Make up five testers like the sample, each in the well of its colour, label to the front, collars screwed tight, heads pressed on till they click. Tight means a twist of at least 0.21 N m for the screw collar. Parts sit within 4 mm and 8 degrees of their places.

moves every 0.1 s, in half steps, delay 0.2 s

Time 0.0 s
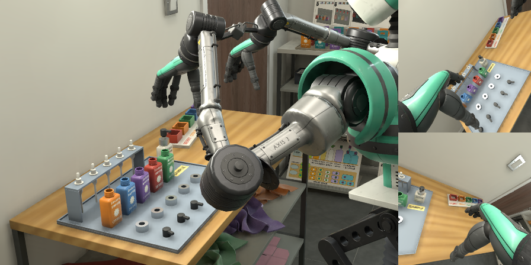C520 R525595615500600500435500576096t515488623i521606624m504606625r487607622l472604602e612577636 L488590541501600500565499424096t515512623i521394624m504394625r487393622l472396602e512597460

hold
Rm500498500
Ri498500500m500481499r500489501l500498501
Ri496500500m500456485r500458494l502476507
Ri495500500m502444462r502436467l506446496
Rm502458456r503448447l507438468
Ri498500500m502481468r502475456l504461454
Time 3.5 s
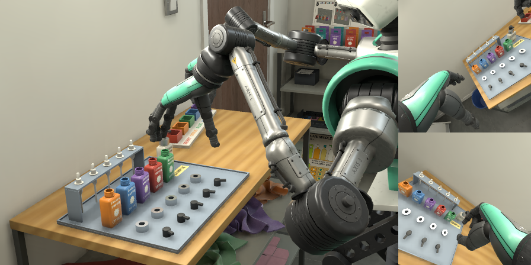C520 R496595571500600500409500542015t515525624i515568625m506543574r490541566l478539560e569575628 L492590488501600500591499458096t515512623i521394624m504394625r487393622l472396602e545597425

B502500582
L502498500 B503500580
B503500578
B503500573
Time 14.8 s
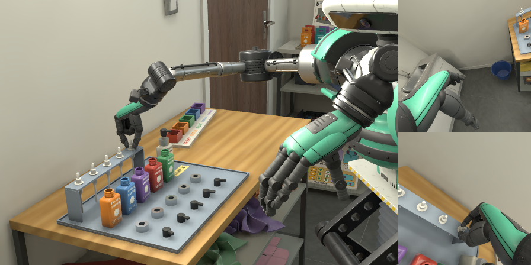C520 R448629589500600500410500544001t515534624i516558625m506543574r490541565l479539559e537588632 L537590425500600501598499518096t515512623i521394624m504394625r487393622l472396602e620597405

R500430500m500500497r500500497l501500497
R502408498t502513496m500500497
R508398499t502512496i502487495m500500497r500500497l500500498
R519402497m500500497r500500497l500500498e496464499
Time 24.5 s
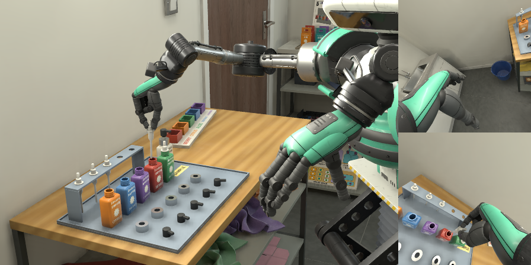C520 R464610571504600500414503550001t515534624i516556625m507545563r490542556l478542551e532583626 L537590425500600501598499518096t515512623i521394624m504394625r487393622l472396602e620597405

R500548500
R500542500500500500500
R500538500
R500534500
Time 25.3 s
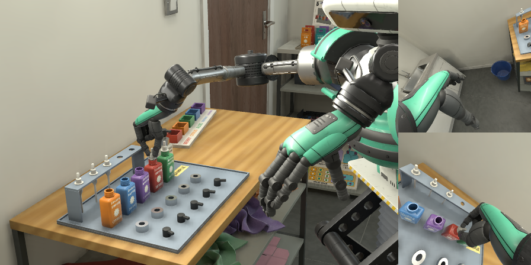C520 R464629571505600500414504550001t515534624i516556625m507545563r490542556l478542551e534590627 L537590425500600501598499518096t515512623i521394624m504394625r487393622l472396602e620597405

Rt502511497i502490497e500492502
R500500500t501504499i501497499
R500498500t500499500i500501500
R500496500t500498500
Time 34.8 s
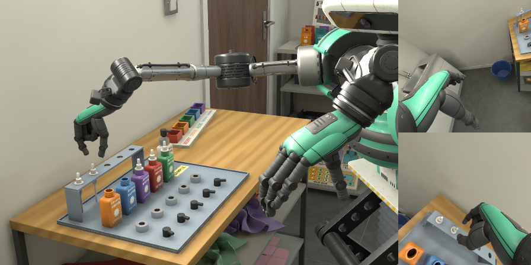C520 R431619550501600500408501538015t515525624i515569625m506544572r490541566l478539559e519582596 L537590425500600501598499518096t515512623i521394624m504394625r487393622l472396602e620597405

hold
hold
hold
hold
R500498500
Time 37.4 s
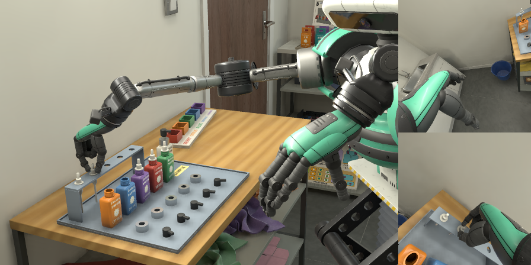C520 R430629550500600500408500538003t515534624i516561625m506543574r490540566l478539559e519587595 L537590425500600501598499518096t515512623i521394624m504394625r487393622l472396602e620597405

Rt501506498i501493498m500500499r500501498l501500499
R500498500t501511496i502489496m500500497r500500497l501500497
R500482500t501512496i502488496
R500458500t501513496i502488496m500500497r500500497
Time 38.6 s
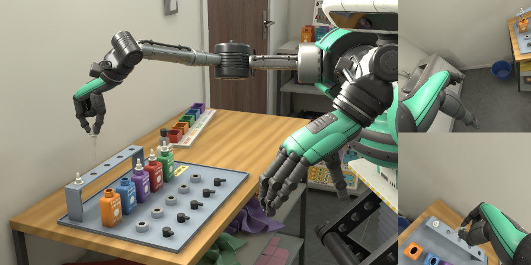C520 R434602548500600500408500538000t515536624i516558625m507544567r490540559l479541554e518575595 L537590425500600501598499518096t515512623i521394624m504394625r487393622l472396602e620597405

R555538478m500501498r499501499
R531540487
R513526494498500498500
Rt502513496r500501499
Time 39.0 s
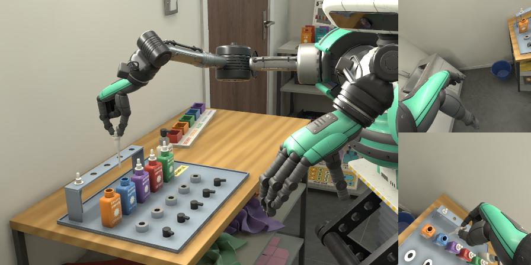C520 R449603541499600500408499538000t515536624i516558625m507544563r490541557l478542551e519579600 L537590425500600501598499518096t515512623i521394624m504394625r487393622l472396602e620597405

hold
hold
R499518504e501500506
R497536506
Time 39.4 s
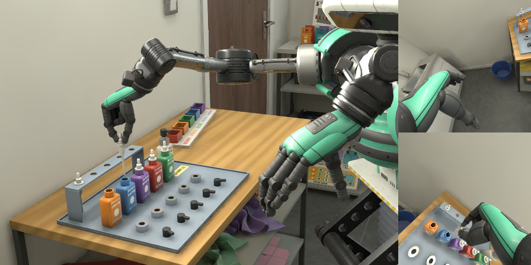C520 R451606541500600500408500538000t515536624i516558625m507545563r490542556l478542551e520581601 L537590425500600501598499518096t515512623i521394624m504394625r487393622l472396602e620597405

R497548506
R500554502
R502554498
R503550496
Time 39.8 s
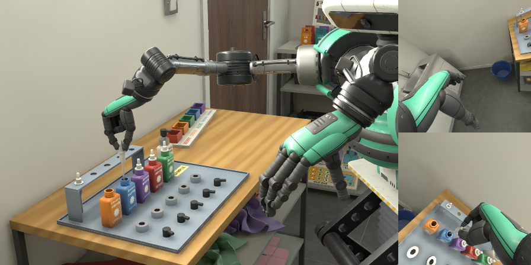C520 R450613541500600500408500538000t515536624i516558625m507545563r490542556l478542551e520583602 L537590425500600501598499518096t515512623i521394624m504394625r487393622l472396602e620597405

R503544496
R502538498
R502532500
R500526498
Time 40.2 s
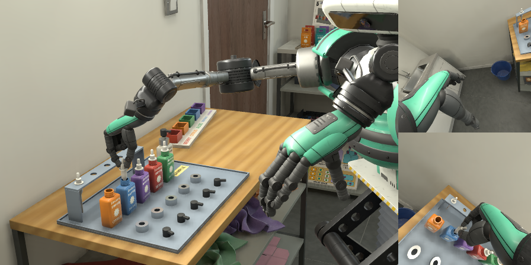C520 R450624541500600500408500538000t515536624i516558625m507545563r490542556l478542551e521588603 L537590425500600501598499518096t515512623i521394624m504394625r487393622l472396602e620597405

R500516498
R502506500
hold
hold
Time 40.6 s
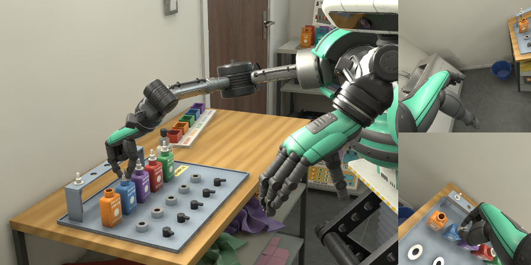C520 R451629541500600500408500538000t515536624i516558625m507545563r490542556l478542551e521590603 L537590425500600501598499518096t515512623i521394624m504394625r487393622l472396602e620597405

R500500500t502510497i502490497r500501500
R500498500t501504499i501497499r500501500
Rt500499500i500501500r500499500
R500496500t500499500r500499500
R500484500t500498500i499501500
R498468500500498500500t500498500i499502500e498480502
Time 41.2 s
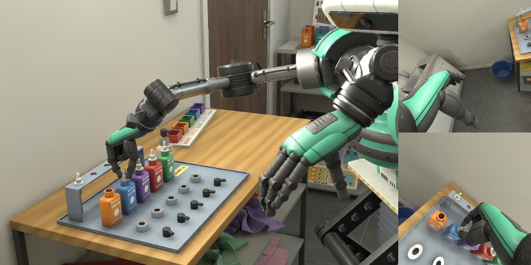C520 R451629541500600500408500538002t515535624i516560625m507545563r490542556l478542551e521590603 L537590425500600501598499518096t515512623i521394624m504394625r487393622l472396602e620597405

R488452498500492500500t500494500i499506500m500500502r500500501l500499501
R474442497500484500500t500492500i500508500m500500504r500498503
R452446493500478500500i500506500m500499504r500499506l501498505
R435454490500474500500m500499507l501499504
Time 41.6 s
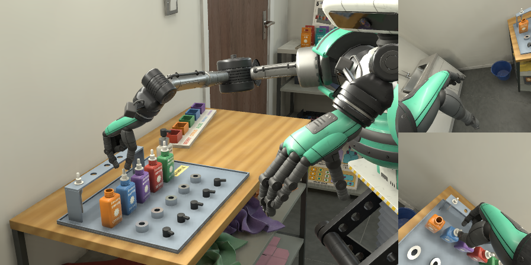C520 R449622540500600500406500535008t515531624i515563625m507545564r490542557l478541551e521587603 L537590425500600501598500518096t515512623i521394624m504394625r487393622l472396602e620597405

R425470488500472500500r500500503l500500504
R425486488500472502500m499501504r500500502l500499504
R431510489500474502500m499500502r500500502l500499504
R442532493500478502500m500500502r500500502l501499503
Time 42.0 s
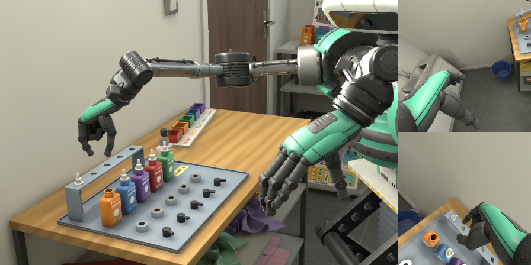C520 R435613538501600500401501516015t515526624i515568625m507544571r490541562l478540556e519582596 L537590425500600501598499518096t515512623i521394624m504394625r487393622l472396602e620597405

R460538495500486502500m500500502r500500502
R478534498500492502500m500500502r500500502
R492520499
hold
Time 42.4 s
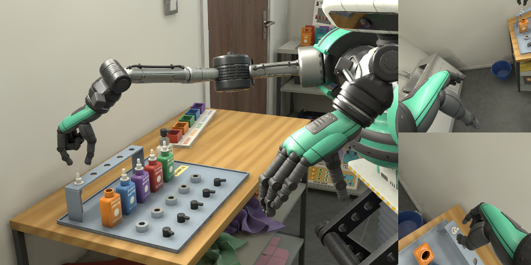C520 R425619536501600500400501502015t515525624i515568625m506544573r490540565l479539559e518582586 L537590425500600501598499518096t515512623i521394624m504394625r487393622l472396602e620597405

hold
hold
R500518500
R500534500
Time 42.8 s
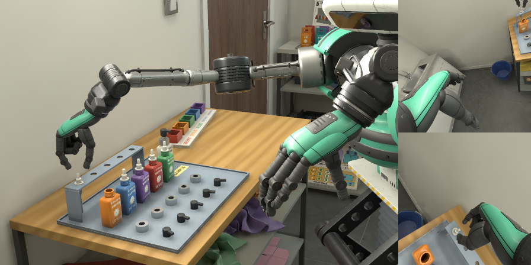C520 R424621536500600500400500501015t515525624i515568625m506544574r490540566l479539560e518583586 L537590425500600501598499518096t515512623i521394624m504394625r487393622l472396602e620597405

R500540500
R500536500500500502500e501510504
R500522500
hold
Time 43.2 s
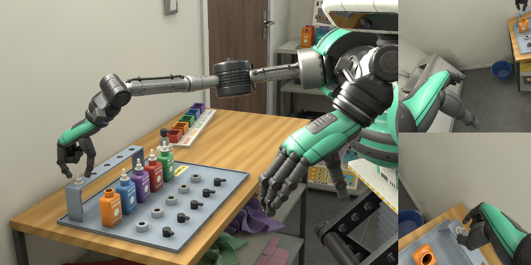C520 R424627536500600500400500501015t515525624i515568625m506544574r490540566l479539560e518585586 L537590425500600501598499518096t515512623i521394624m504394625r487393622l472396602e620597405

hold
R500500500
Rt500503500i500498500
Rt500505500i500495500
R500500500
Rt500504500i500495500
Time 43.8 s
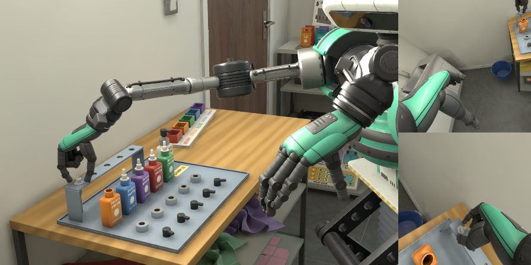C520 R424629536500600500400500501015t515526624i515568625m506544574r490540566l479539560e518586586 L537590425500600501598499518096t515512623i521394624m504394625r487393622l472396602e620597405

Rt500504500i500495500
Rt500504500i500495500
Rt500504500i501495500
Rt500504500i501495500
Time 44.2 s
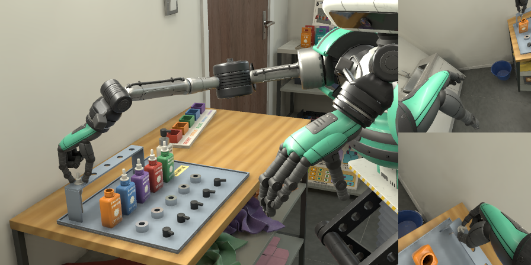C520 R424629536500600500400500501006t515531624i516562626m506544574r490540566l479539560e518586586 L537590425500600501598499518096t515512623i521394624m504394625r487393622l472396602e620597405

Rt500501500i500499500
Rt500505498i500495498m500500499r500500499l500500499
Rt500509497i501491496m500500497r500500497l500500497
Rt501510496i502490496l501500497
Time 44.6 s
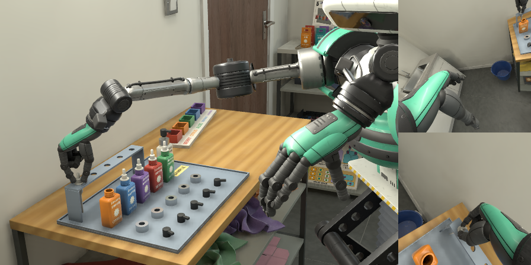C520 R424629536500600500400500501002t515534625i516559626m506544574r490540566l479539560e518586586 L537590425500600501598499518096t515512623i521394624m504394625r487393622l472396602e620597405

Rt501511497i502490497m500500497r500500497
Rm500500497r500500497l501501497
Ri501489497m500500497
Ri501489496m500500497r500500497
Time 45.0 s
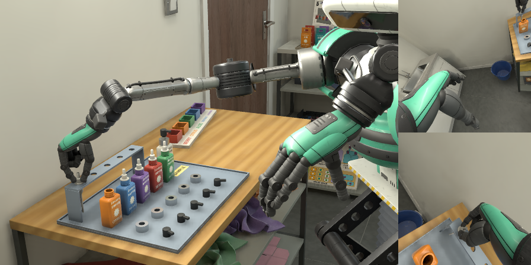C520 R424629536500600500400500501001t515535624i516557625m506544571r490540563l479539557e518586586 L537590425500600501598499518096t515512623i521394624m504394625r487393622l472396602e620597405

Rm500500497r500500497l500500498
Rt501511496m500500497l500500498
R502496500t502512496i502489496m500500497r500501498l500500498
R502482500m500500497r499501498l500501498
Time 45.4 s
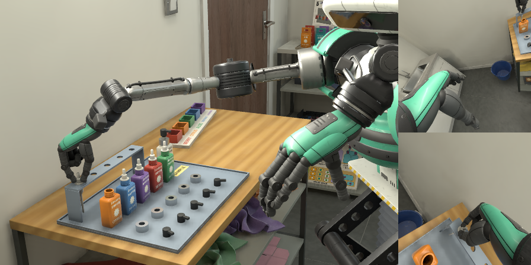C520 R424629536500600500400500501001t515535624i516557625m506544568r490540559l479540554e518586586 L537590425500600501598499518096t515512623i521394624m504394625r487393622l472396602e620597405

R500464500i502488496m500500497
R500442500t501512496m500501498r499501499
R500422500t501513496i502487495l500501499
R502408498500504500500r500502499
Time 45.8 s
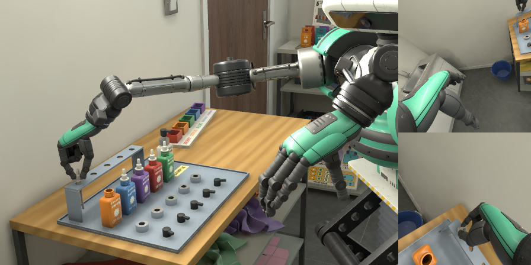C520 R424626536500600500400500501001t516535624i516557625m506544564r490541557l479541551e518585586 L537590425500600501598499518096t515512623i521394624m504394625r487393622l472396602e620597405

R507406497500510500500
R520418490500518500500
R539436479500528500500
R555462469500532500500e499480496
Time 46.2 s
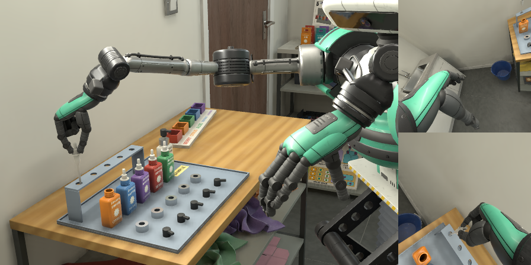C520 R424608536499600500400499505001t515535624i516557625m506545563r490543556l478542551e517577585 L537590425500600501598499518096t515512623i521394624m504394625r487393622l472396602e620597405

R561486467502534498500
R561512469502534498500
R557530468500530498500
R539540479500520498500
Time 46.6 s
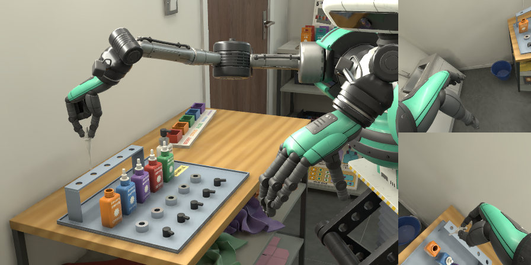C520 R435599531499600500404499526001t515535624i516557625m506545563r490543556l478542551e517573584 L537590425500600501598499518096t515512623i521394624m504394625r487393622l472396602e620597405

R523536488500512498500
R511522496
R504508499
hold
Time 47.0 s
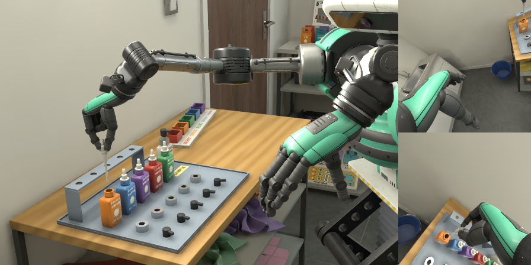C520 R443606526500600500409500542001t515535624i516557625m506545563r490543556l478542551e517576582 L537590425500600501598499518096t515512623i521394624m504394625r487393622l472396602e620597405

hold
R498516500
R496534499
R498550500
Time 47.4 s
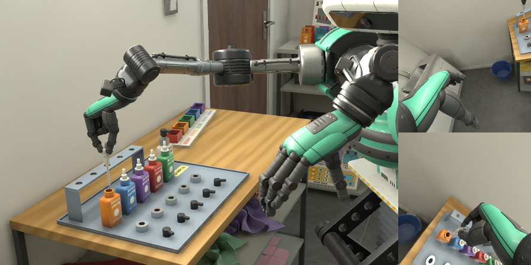C520 R444607526500600500409500542001t515535624i516557625m506545563r490543556l478542551e517577582 L537590425500600501598499518096t515512623i521394624m504394625r487393622l472396602e620597405

R500554500
R502554500e501520508
R502548500
R502542500
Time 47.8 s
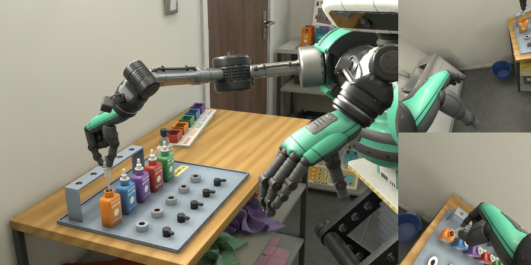C520 R443616526500600500409500542001t515535624i516557625m506545563r490543556l478542551e518582583 L537590425500600501598499518096t515512623i521394624m504394625r487393622l472396602e620597405

R502536500
R500532498t502514495
R500528500
R500516500
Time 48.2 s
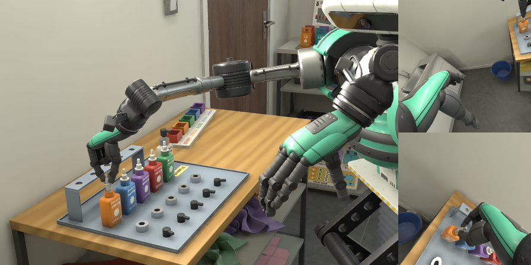C520 R443626526500600500409500542001t515535624i516557625m506545563r490543556l478542551e518585584 L537590425500600501598499518096t515512623i521394624m504394625r487393622l472396602e620597405

hold
hold
Rt502510497i502490497
R502498500t500503499i500497499
Rt500499500i500501500
